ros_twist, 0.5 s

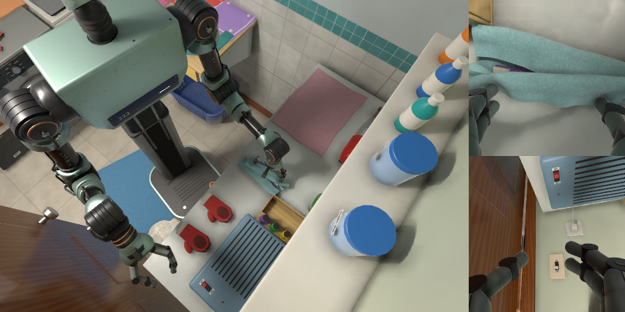R 511 -260 1211, 77 0 -64, 0 100 0, 45, tips 0 -32 145, 12 31 146, -12 30 146. L 425 278 899, -1 0 -100, -96 -28 1, 120, tips 0 69 145, 12 -68 147, -12 -68 147. Base. Camera 617 -85 2033, -28 24 -93, 65 76 0

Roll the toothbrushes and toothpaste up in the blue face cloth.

right_twist: {linear: {x: 0.000, y: 0.000, z: 0.000}, angular: {x: 0.00, y: 0.00, z: 0.00}}
right_gripper: {position: 0.045}
right_thumb: {thumb_x: 0.000, thumb_y: 0.000, thumb_z: 0.000}
right_index: {index_x: 0.000, index_y: 0.000, index_z: 0.000}
right_middle: {middle_x: 0.000, middle_y: 0.000, middle_z: 0.000}
left_twist: {linear: {x: 0.000, y: -0.008, z: 0.000}, angular: {x: 0.00, y: 0.00, z: 0.00}}
left_gripper: {position: 0.118}
left_thumb: {thumb_x: 0.000, thumb_y: -0.003, thumb_z: -0.001}
left_index: {index_x: 0.000, index_y: 0.000, index_z: 0.000}
left_middle: {middle_x: 0.000, middle_y: 0.000, middle_z: 0.000}
cmd_vel: {linear: {x: 0.000, y: 0.000}, angular: {z: 0.000}}
